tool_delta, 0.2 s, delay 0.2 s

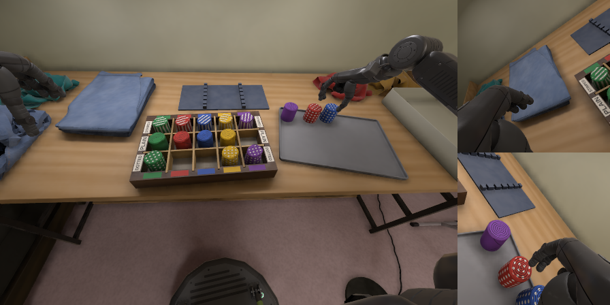R 371 355 506, 0 100 0, -47 0 88, 58, tips 15 11 125, 24 83 126, 7 83 125, -10 40 66, -21 39 60. L -361 230 278, 0 100 0, 19 0 -98, 96, tips 15 12 123, 21 -106 124, 4 -106 125, -13 -107 122, -28 -104 102. Base. Head -11 43. Camera 467, 2 79 61, 100 -3 0

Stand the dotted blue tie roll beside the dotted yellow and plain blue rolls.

R451505518500499504499t500500500i500501500m500501500l500500500 L500500500500500500500 B500500500
